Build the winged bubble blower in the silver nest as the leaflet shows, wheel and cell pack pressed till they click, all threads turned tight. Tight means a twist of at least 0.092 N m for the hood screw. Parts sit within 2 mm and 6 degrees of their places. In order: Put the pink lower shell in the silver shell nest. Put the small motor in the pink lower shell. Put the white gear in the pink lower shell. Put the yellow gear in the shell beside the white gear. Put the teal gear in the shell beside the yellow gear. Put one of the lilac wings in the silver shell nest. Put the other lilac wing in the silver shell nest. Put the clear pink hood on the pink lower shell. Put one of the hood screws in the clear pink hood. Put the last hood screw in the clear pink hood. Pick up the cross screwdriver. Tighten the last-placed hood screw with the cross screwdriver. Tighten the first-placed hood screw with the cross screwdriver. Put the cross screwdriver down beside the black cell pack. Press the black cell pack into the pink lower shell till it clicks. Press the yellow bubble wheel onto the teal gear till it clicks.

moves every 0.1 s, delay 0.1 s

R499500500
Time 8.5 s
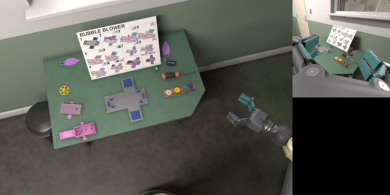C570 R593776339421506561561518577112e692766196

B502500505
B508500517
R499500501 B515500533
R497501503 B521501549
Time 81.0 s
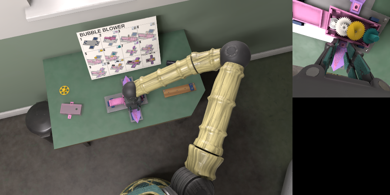C570 R479838359500600499597500525027e583720369

R491466499502496501540
R476469500505490502540
R461475500508484503540
R449483498511480504530e457482508
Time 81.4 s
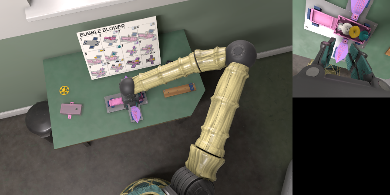C570 R472824359497600505593501536066e577712369

R442489498512477507500
R439493498512475509500
R438494498512474510500
R438495497511474511500
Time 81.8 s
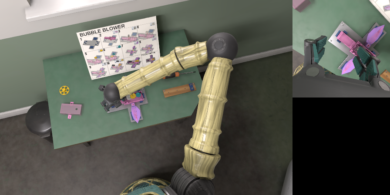C570 R447820359484597519576500565083e557707372

R438497497509475513500
R439500498508475514500
R439502497507474514500
R439503497506475515500
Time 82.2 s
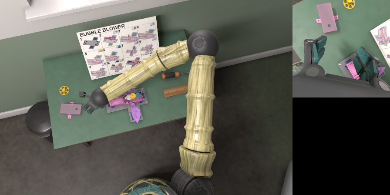C570 R420819358460589520546501589083e543709374

R441505497504476515500e479525509
R448511497503478514500
R458517498502482512500
R474520499501489508500
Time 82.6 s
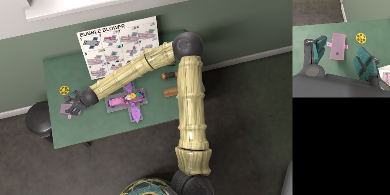C570 R396823356438578508513501599083e531719377

R488519499500494505500
R497512500
hold
hold
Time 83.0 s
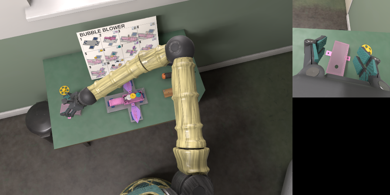C570 R391829356433575503505501600083e530725379

hold
R500508501500501500484
R501516502
R501519501
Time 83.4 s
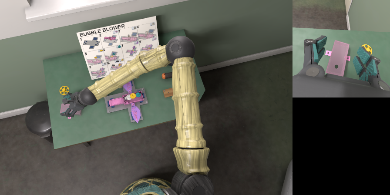C570 R391831357433575503506501600080e530728380

R500517500
R500514500
R500510500
R500505500
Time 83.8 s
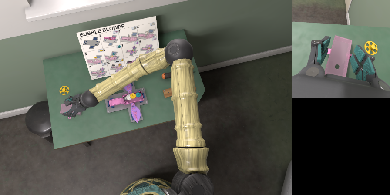C570 R391838357433575503506501600067e529734381

hold
hold
R500500499500500500480
hold
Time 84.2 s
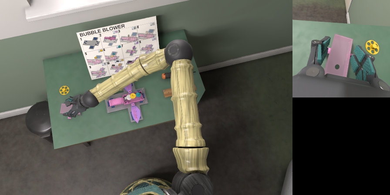C570 R391839357433574503506501600067e529734381

hold
R500499500
hold
hold
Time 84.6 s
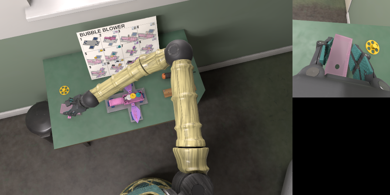C570 R391839357433574503506501600053e529734381

hold
hold
R500488499
R500475499
R500467500
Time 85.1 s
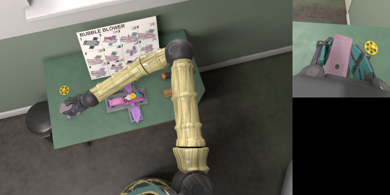C570 R391834357433574503506501600053e530730380

R501465500500500499500
R509465498500499497500
R521467496500498495500e511452485
R536471493500497492500e519449482
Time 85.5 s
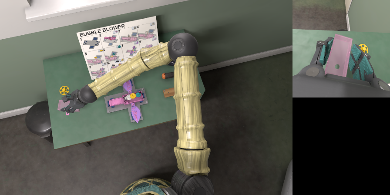C570 R396819356436577503505501600053e533712375

R548477491500497489500e525450480
R555481491500496488500e534460482
R558484492500495488500
R560486494499495489500
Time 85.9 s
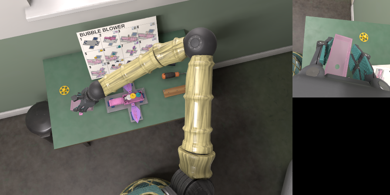C570 R418810353448585500499500600053e548696368

R561489496499495490500
R561492499500494491500
R560495503500494494500
R556499509500494498500e566520488
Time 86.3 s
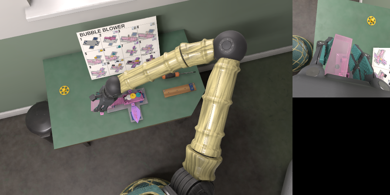C570 R444806352457590496491501600053e575698363

R552504515499494501500e567529487
R547511523499494506500e566536485
R543519532498494512500e564539481
R538523535497494515500e556542481
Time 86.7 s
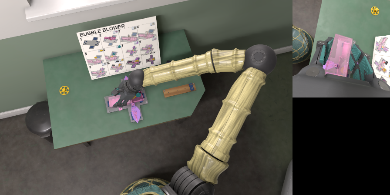C570 R465810362449585490482501598053e604713356

R533524532497495514500e546547484
R523522524498496511500e534547489
R514518515499497507500e522537493
R507511507e509519497
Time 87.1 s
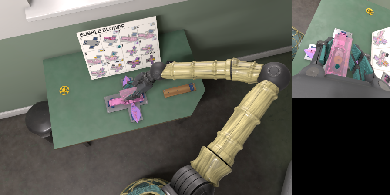C570 R476819372435574483475501597053e620732351

R502504502
hold
R499500499
hold
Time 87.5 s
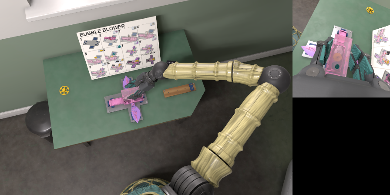C570 R476821373435574483475501597053e620733351

R500502500500500501500
R499503500
R499505499
R499505499
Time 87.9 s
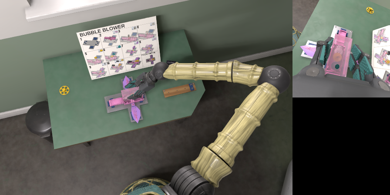C570 R476822373435574483475501597053e620734351

R499505499
R500505500
R500505500
R500505500
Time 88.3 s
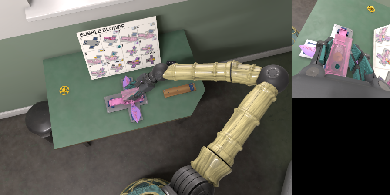C570 R476825373435574483475501597053e619734352

R500505499
R499505499
R499505499
R500505500
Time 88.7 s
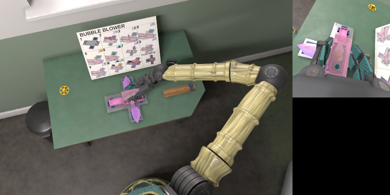C570 R476827373435574483475501597053e619734353

R500505500
R500505499
R499505499
R499505500
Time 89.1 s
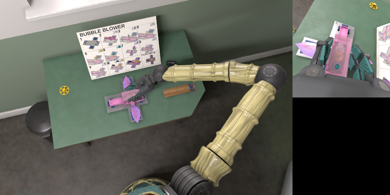C570 R476829373435574483475501597053e618735353

R500505500
R500505500
R500505500
R500506499
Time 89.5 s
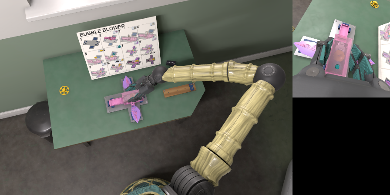C570 R476832373435574483475501597053e617735354

R500505499
R500500500
hold
hold
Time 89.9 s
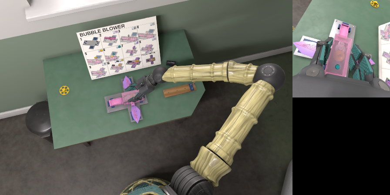C570 R476832374434574483475501597053e617735354

hold
hold
hold
R500499499
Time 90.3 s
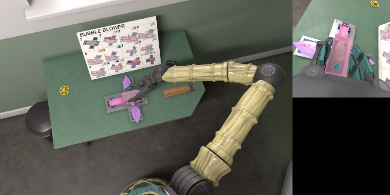C570 R476832373434574483475501597053e617735354

R500499498500500500500
R501500498
R501502499499500501500
R500504500
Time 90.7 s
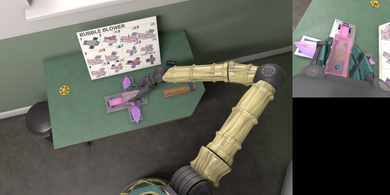C570 R476832373434573483475501597053e618736353

R500504499
hold
R500503499
hold
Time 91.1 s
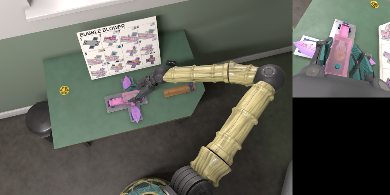C570 R476833373433573483475501597054e618737354

R499500499500500499504
hold
R499500500500500499510
R500500500
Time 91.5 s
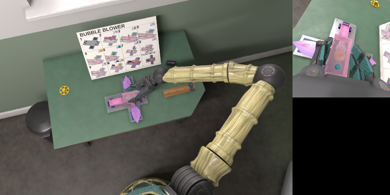C570 R476833373434573483475501597064e617736354

hold
hold
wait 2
R500487499
R502475500500501500500
